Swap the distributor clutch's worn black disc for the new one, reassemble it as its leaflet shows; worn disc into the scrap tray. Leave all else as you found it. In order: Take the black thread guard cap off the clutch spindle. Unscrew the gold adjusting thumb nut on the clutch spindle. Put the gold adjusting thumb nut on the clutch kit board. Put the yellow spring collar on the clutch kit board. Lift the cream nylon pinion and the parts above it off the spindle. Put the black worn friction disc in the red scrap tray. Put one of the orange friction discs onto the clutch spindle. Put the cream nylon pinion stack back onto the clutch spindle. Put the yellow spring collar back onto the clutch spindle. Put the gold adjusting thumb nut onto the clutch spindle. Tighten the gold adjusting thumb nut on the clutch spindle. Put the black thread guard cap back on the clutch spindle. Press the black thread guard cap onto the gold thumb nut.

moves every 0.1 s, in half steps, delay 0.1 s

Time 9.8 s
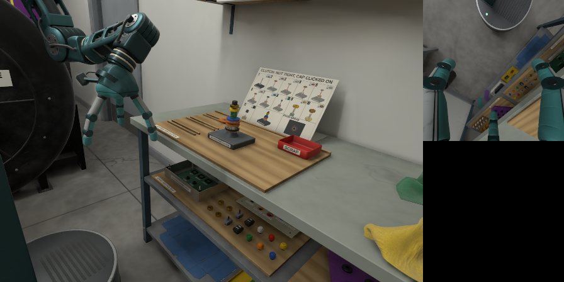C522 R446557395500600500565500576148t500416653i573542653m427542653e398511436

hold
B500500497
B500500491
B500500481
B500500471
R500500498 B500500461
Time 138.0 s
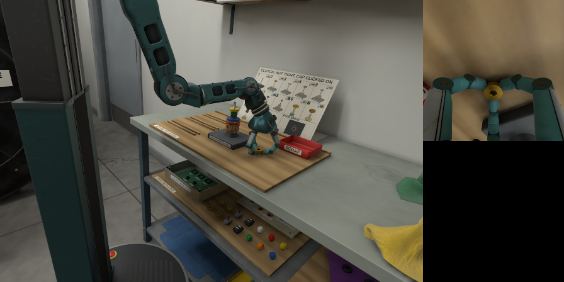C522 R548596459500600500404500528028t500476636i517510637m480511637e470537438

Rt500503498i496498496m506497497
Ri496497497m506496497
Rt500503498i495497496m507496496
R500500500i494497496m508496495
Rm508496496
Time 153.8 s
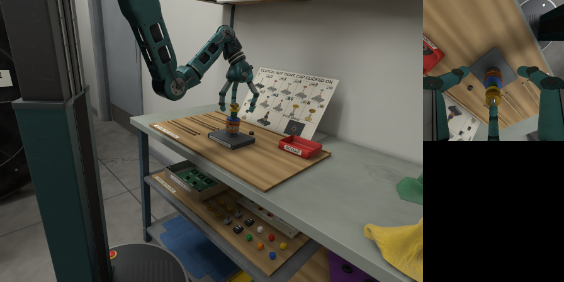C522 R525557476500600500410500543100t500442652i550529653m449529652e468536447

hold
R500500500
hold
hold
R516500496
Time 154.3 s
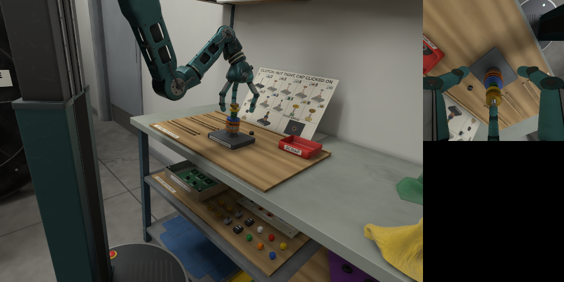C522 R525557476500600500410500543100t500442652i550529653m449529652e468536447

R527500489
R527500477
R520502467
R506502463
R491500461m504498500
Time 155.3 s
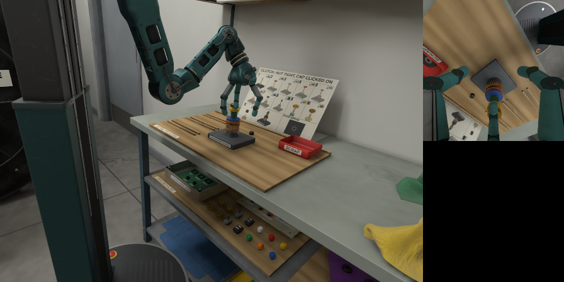C522 R524557466500600500410500544095t500441652i550529653m456525652e465538442

R478504537m494504501
R495504543m492505501
R509504543m489507500
R525502537m488507500
R536500528m490506499
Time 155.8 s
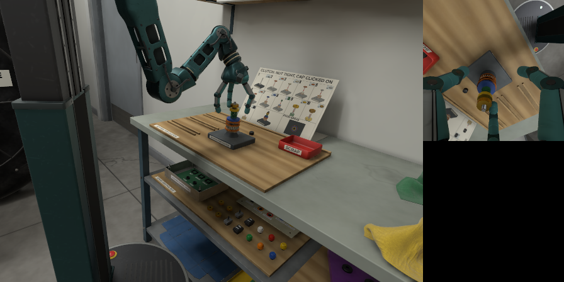C522 R522558475500600500410500543100t500441652i550529653m449530653e466537446

R539500507m495503499
R535500492m501499500
R527498477m504498500
R519498470
R506500465m503498500
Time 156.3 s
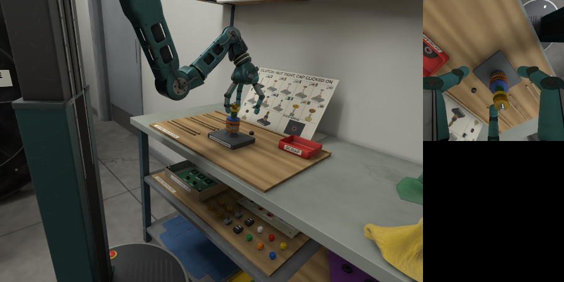C522 R530558472500600500410500543102t500442652i550529653m446531652e470535446

R491502463m504498500
R478500468m505497500
R465502476
R453502492m505497500
R453502508
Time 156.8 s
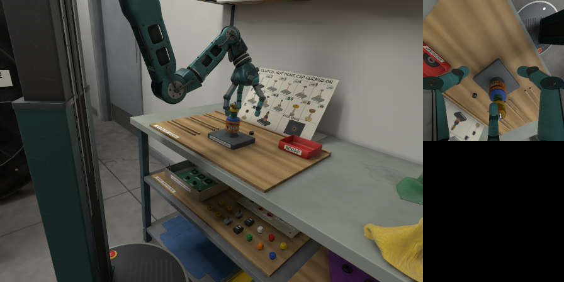C522 R526558465500600500411500545096t500442652i550529653m455526652e466537442

R463502527m497502501
R476504537m494503501
R493504543m492505501
R509504543m489506500
R524502535m488507500
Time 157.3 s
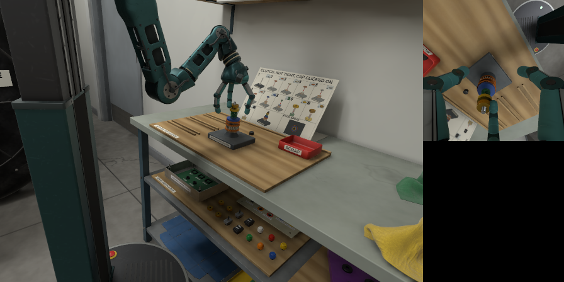C522 R520558473499600500410500543095t500441652i550529653m455526653e464537444

R533500526m489506500
R526500513m494503499
R511500505m501500500
Rm504498500
hold
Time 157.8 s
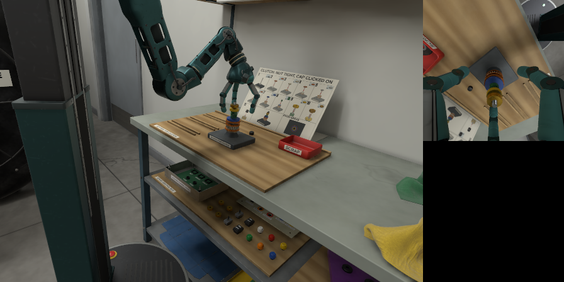C522 R525558476500600500410500543102t500442652i550529653m446531653e468536447

Rm503498500
hold
R492500499
R473500495
R477500495
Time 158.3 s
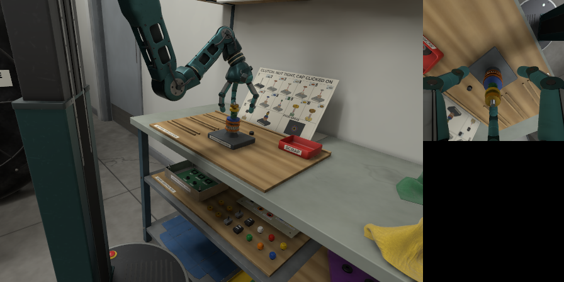C522 R523558476500600500410500543100t500442652i550529653m449529653e466536446

R508500501
R534500502
R542500497
R535502486
R525500473
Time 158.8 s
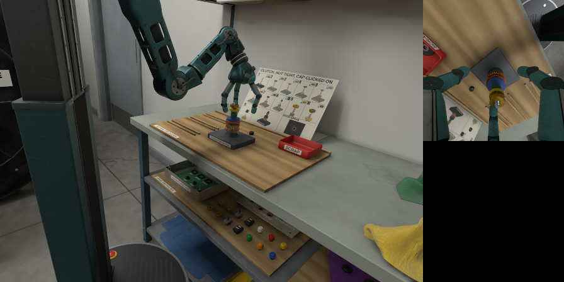C522 R529558475500600500410500543100t500442652i550529653m449530653e470535447

R512500464
R497500460
R484500466m503498500
R470500471
R458502483m506497500
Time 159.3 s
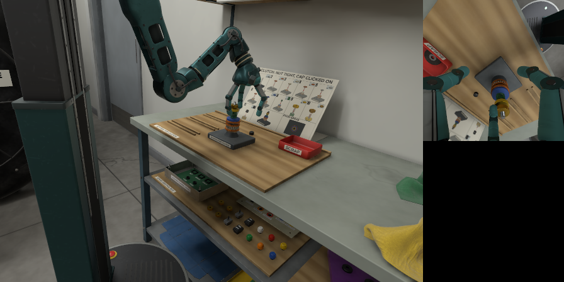C522 R530558467501600500411501545100t500442652i550529653m450529652e468537443

R451502498
R458502517
R470502534m495503500
R485504542m493504500
R501504544m491505500
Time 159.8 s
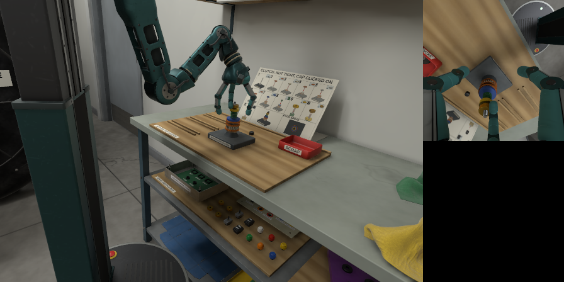C522 R520558470500600500410500543094t500441652i550529653m457525652e463538443

R517502540m489506500
R530500531m489506500
R533500520m492505500
Rm498501500
R504500502m503498500
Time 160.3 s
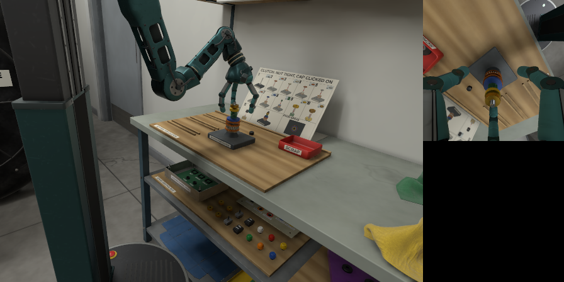C522 R526558477500600500410500543103t500442652i550529653m445532652e468536447

hold
hold
Rm502499500
R500502502
R499502510
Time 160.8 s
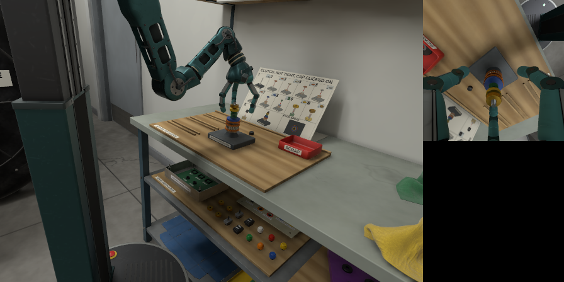C522 R525558477500600500410500543100t500442652i550529653m449529652e468536447

R498500514
R497498512500496500500
R499498508500490500500
R501500506500482500500
R501500506500474500500t500502500i498499499m503498500
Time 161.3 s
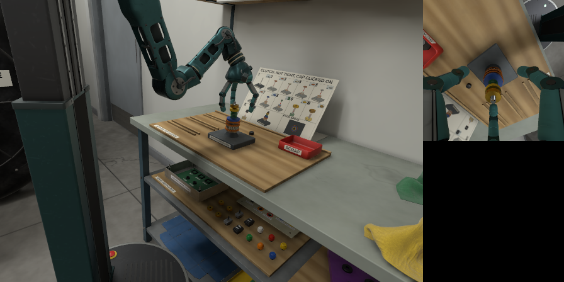C522 R525558479500600500407500537100t500442652i550529653m449529652e468536448

R499500508500466500500t500504500i496498499m505497500
R499500510500462500500i496498500
R499500510500460500500t500504500i495497500m505497500
R499498510502460500500t500504500i495497500m505497500
R499498510502462500500t500505500
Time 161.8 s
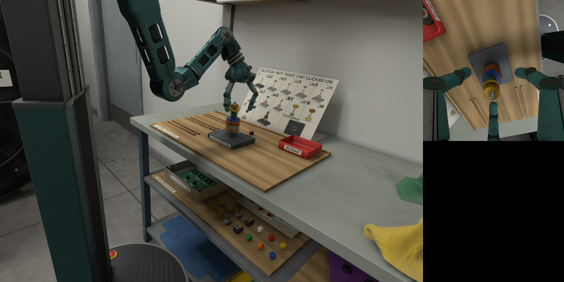C522 R525558482500600500400500504087t500447652i544525652m456526652e466536446

R499498510500462500500t500505500i496497500m504497500
R499500510500460500500t500505500i496498500m504498500
R499500510500460500500t500505500i496498500m504498500
R499500510500464500500t500505500i496498500m504498500
R499500508500470500500t500505500i496498500m504498500
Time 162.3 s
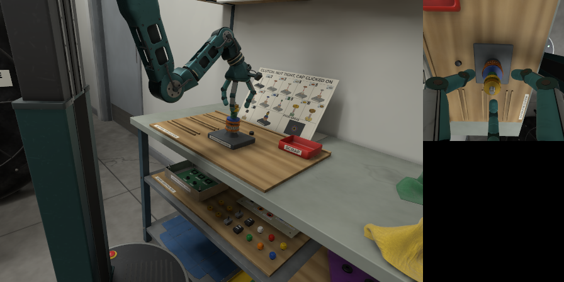C522 R525558485500600499405500470073t500455652i539522652m461522652e466537444

R499500506502478500500t500504500i496498500m504498500
R498498502502486500500t500504500i496498500m504498500
R500498500t500504500i496498500m504498500
R500500500500498500500t500504500i496498500m504498500
Rt500504500i496498500m504498500
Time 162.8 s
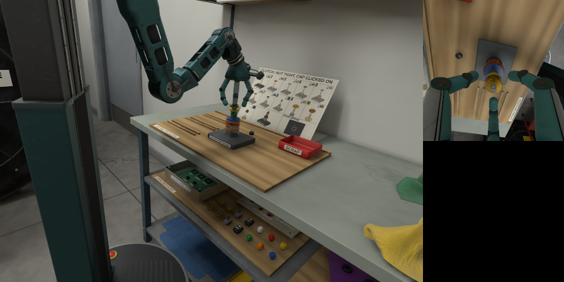C522 R524558485500600500409500459060t500461652i533519652m467519652e466537444

Rt500504500i496498500m504498500
Rt500504500i496498500m504498500
Rt500504500i496498500m504498500
Rt500504500i496498500m504498500
Rt500504500i496498500m504498500
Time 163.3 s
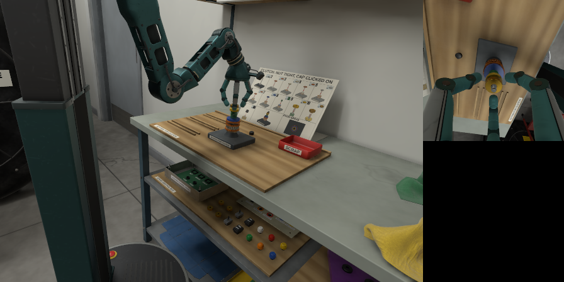C522 R524558485500600500409500459048t500468652i528516652m472516652e466537444

Rt500504500i496498500m504498500
Rt500504500i496498500m504498500
Rt500504500i496498500m504498500
Rt500504500i496498500m504498500
Rt500504500i496498500m504498500
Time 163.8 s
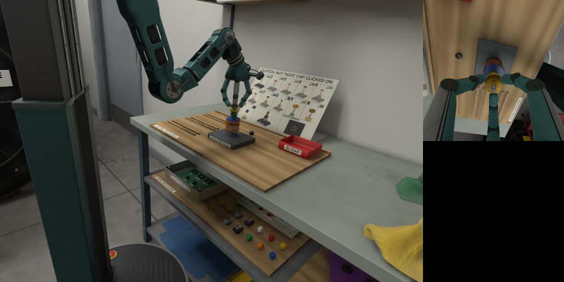C522 R524558485500600500409500459035t500474652i522513652m478513652e466537444

Rt500504500i496498500m504498500
Rt500504500i496498500m504498500
Rt500504500i501500500m504498500
Rt500502501m500500499
Rt500508496i487492494m512493494
Rt500516492i476486487m522488487
Rt500515492i479488488m521488488
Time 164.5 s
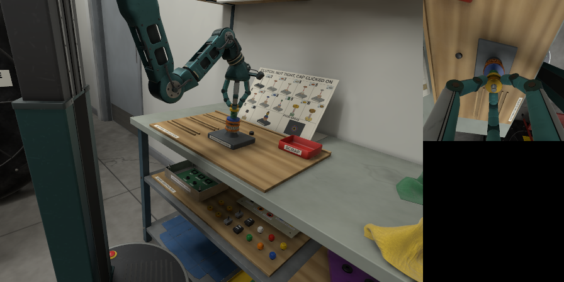C522 R524558485500600500409500459026t500479652i519511652m482510652e466537444

Rt500517492i477487487m523487487
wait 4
R500498500
hold
hold
R500498500500518500500
R500498500500536500500
R500498500500544500500
R500498500500546500500
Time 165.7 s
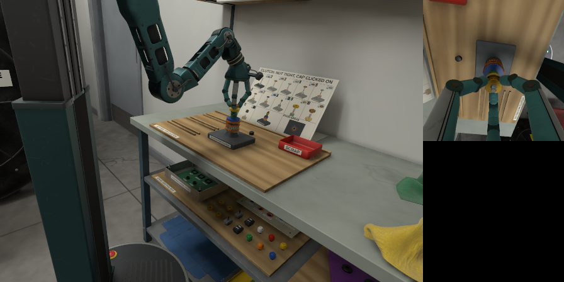C522 R524558485500600500403500474025t500480652i518511652m482510652e466537445

R500498500500546500500
R500498500500546500500
R500498500500546500500
R500498500500544500500
R500496500498544500500
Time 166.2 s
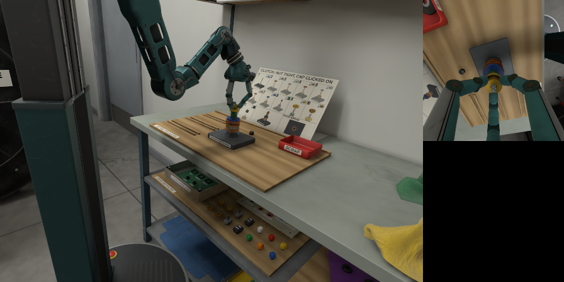C522 R524558485500600500401500515025t500480652i518511652m482510652e467535449

R500498500498544500500
R500498500500546500500
R500496500500542500500t500518490i476487486m523485485
R502498500500526500500t500517491i478488487m522486486
R502498500500510500500i478488487m522486486
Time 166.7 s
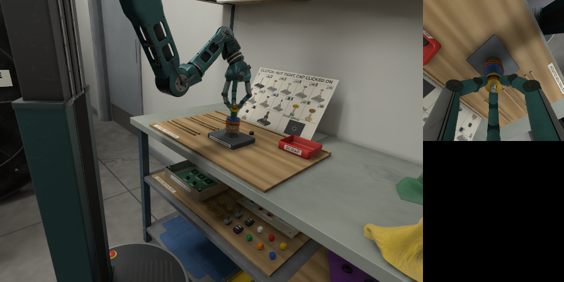C522 R524558485500600500414500551025t500480652i519511652m482510652e470533453

R500496500t500519490i474486485m525484484
Rt500521488i472484482m527483481
Rt500518491i477487487m523486486
Rt500506497i492495496m508495496
Rt500499500i501500500m499500500
Rt500499500i501501500m499501500
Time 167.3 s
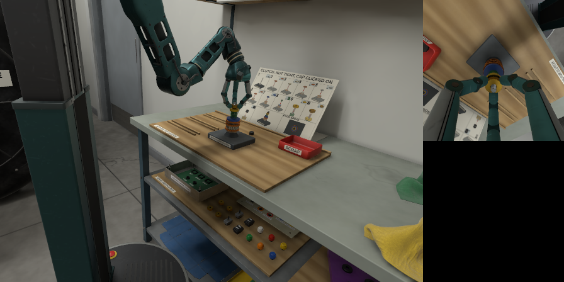C522 R524558485500600500415500553027t500479652i520511652m482511652e470533453

Rt500498500i501501500m499501500
Rt500498500i501501500m498501500
Rt500495500i504502500m495503500
Rt500495500
hold
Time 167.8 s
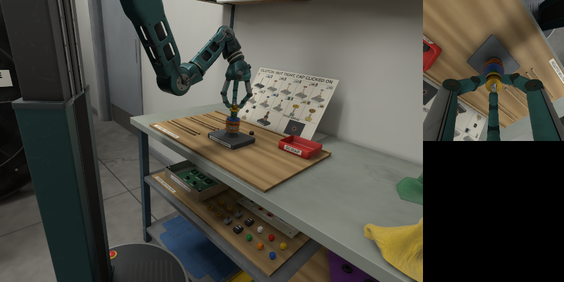C522 R525557485500600500415500553037t500473652i524514653m477513652e470533453

hold
Rt500499501
hold
R500500500500496500500
R500500500500474500500
R500500500500448500500
R500500500500434500500
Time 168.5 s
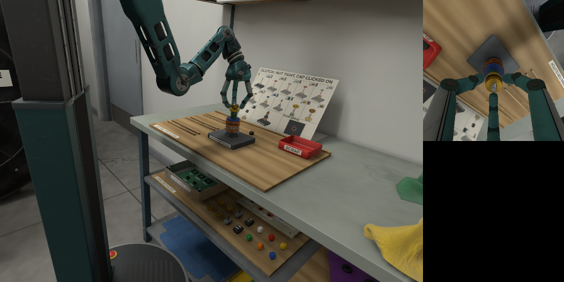C522 R525557485500600500409500542040t500471653i525514653m475514652e469534451

R500500498500432500500
R500500498500432500500
R500500500500432500500t500504500i497498500m502499500
R500500500502432500500t500506500i495497500m504498500
R500500500502438500500t500506500m504498500
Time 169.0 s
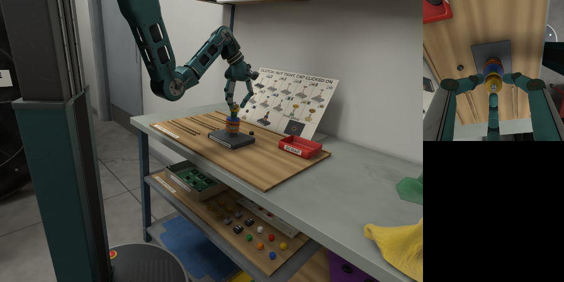C522 R524557485500600499402500482037t500473653i523514653m476514652e466537445

R500500500500460500500t500506500i495497500m504498500
Rt500506500i495497500m504498500
R500500500500498500500t500501500i498499500m504498500
Rt500503499i498499499m501500500
Rt500512495i486492493m513493494
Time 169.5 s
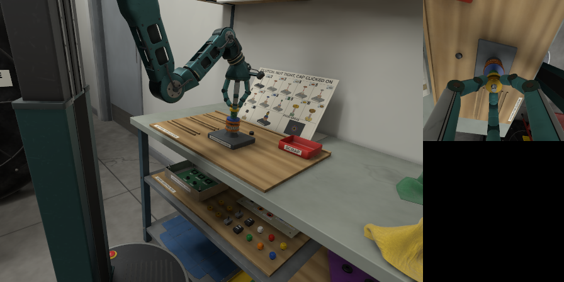C522 R525557485500600500409500459028t500478654i520511653m480511653e466537444

Rt500522489i475485484m523487485
Rm523487486
Rt500523488i473484483m526485484
Rt500519490i477486486m523487486
hold
R498498500500502500500t500523487i472484482m527484482
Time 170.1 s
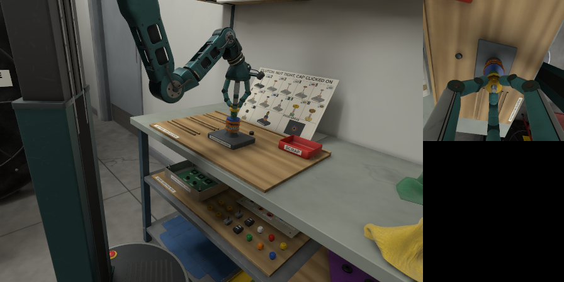C522 R525558485500600500409500459024t500481652i518510652m482511652e466537444

R498498500500518500500t500526486i470482479m530483480
R498498500500534500500t500527485i468482478m531482478
R498498500500544500500t500526485
R498498500500546500500
R498498500500546500500
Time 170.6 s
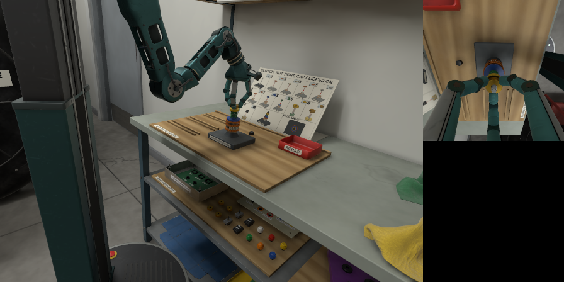C522 R525558485500600500401500486023t500481652i517510652m482511652e466536446

R498498502500546500500
R498498502500546500500
R498498502500544500500
R498498502500534500500
R498498502500524500500
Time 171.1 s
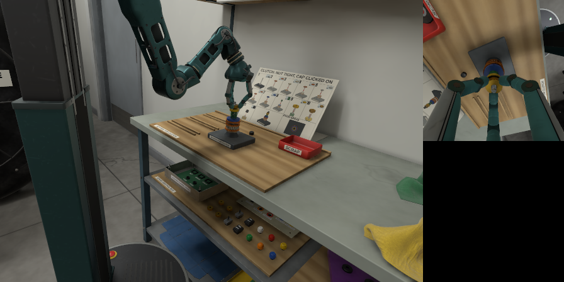C522 R525558485500600500403500523023t500481652i517510652m482511652e468535450

R498498502500518500500
R498498502500518500500
R500500500500496500500
R500500500500490500500
hold
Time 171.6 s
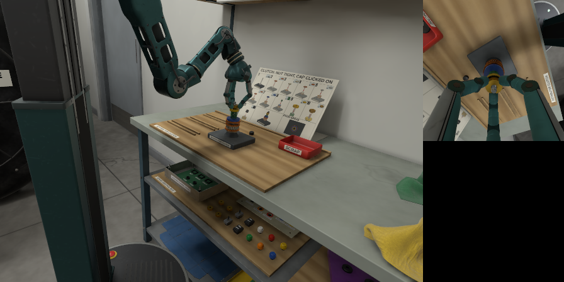C522 R525558485500600500404500527023t500481652i517510652m481511652e468535450

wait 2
R498500502t500519491i477487486m523486486
Rt500506498i493496497m507496497
R498500504t500499500i501500500m499500500
Rt500499500
R498500502t500499500i501501500m499501500
Rt500499499i501501499m498501500
Rt500494499i505503499m494503500
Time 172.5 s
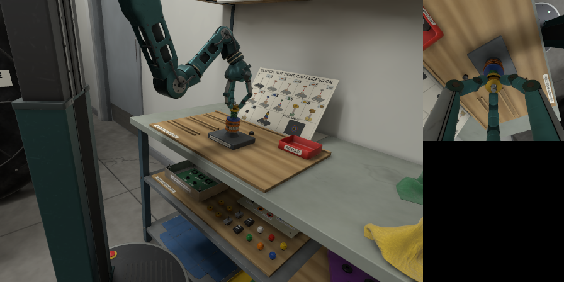C522 R524558485500600500404500527029t500478653i520511653m479512652e468535450

Rt500489499i509505500m493504500
Ri507504500m495503500
R500500500t500496500
R500498500i501500500
R500488500
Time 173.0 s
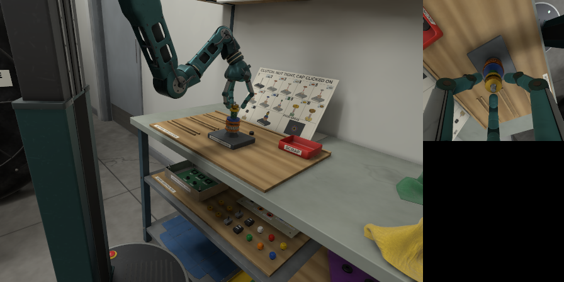C522 R524558485500600500404500527046t500468652i527516652m473516652e468535450

R500474500
R502458502
R507452507t500502500i498499500m502499500
R523466521t500504500i496498500m504498500
R543488537
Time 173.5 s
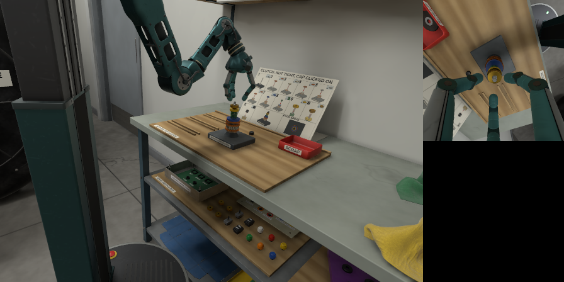C522 R526549487500600500404500527043t500470652i526515652m475515652e473532455

R561514553t500501500m503498499
R570536562t500510497i487493495m513492495
R566562561t500502500i497498499m503498499
R557582552t500510497i488493495m512493495
R541600537t500496502i505503503m494504503
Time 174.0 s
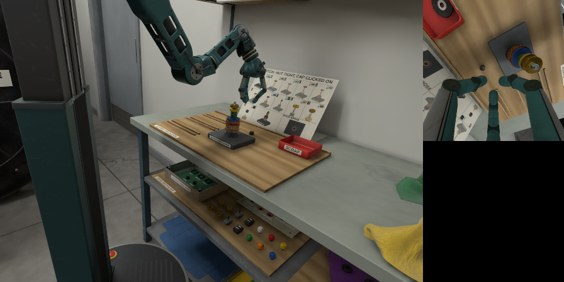C522 R542560501499600499404499527024t500478651i517510650m484509650e482524463

R529608527
R520604520
R518590516
R511568511
R507542507
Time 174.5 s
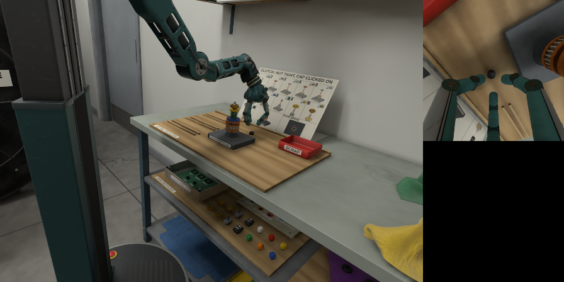C522 R548584507499600500404499527035t500474653i522513653m478513653e484521465

R502520502
R500506500
hold
hold
hold
hold
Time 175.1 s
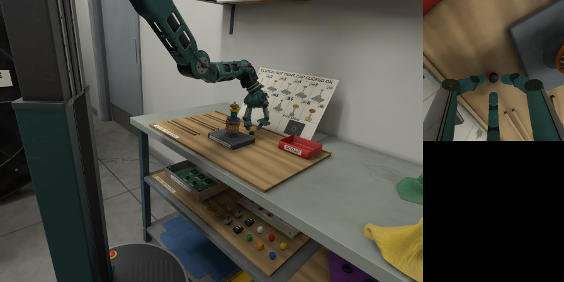C522 R548586507500600500404500527035t500474653i522513653m477513653e485521466

hold
R502504498
R502510498
R502518498
R500524498t500503500i497498500m503498500
R500522498t500505500i495497500m505497500
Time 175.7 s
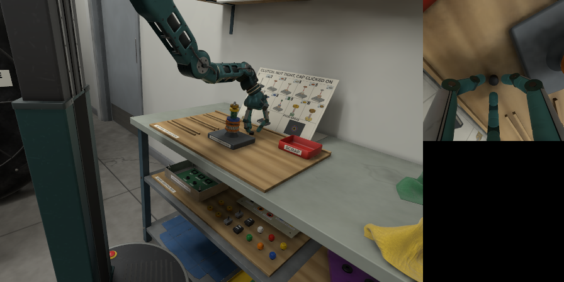C522 R549590506500600500404500527034t500474653i522513653m478513653e485521466

R500514500t500505500
R502506500t500505500i495497500m505497500
Rt500505500i495497500m505497500
Rt500505500i495497500m505497500
Rt500505500i495497500m505497500
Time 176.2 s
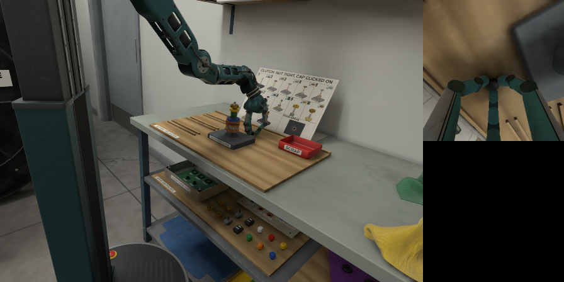C522 R549592506500600500404500527019t500482653i515509653m485509653e485520466

Rt500502499i497498498m503498498
Rt500506497i491495495m508495495
Rt500509495i487492492m513492492
Rt500511495i485492492m515492492
hold
Ri486492492
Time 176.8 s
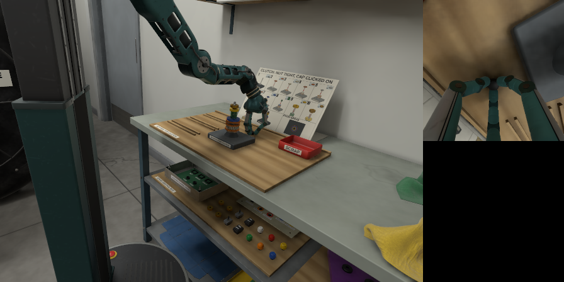C522 R549592506500600500404500527016t500484652i514508653m486508652e485520466

hold
R500498500
R500494500
R500484500
R498470500
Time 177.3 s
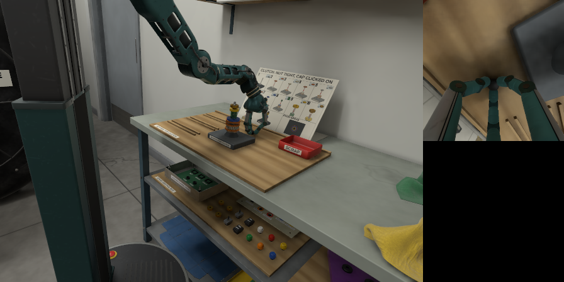C522 R549590506500600500404500527015t500484652i514508652m486508652e485521466

R494444497500498500500
R489422489500494500500
R484402484500492500500
R480392480500492500500
R473390477500490500500
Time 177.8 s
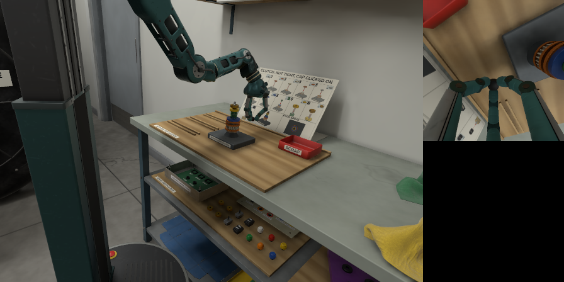C522 R546569504501600500403501523015t500484652i514508652m486508652e482525462

R464396470498486502500
R451410458498478502500
R439426445498472502500
R434452439498468500500
R437472441498470500500
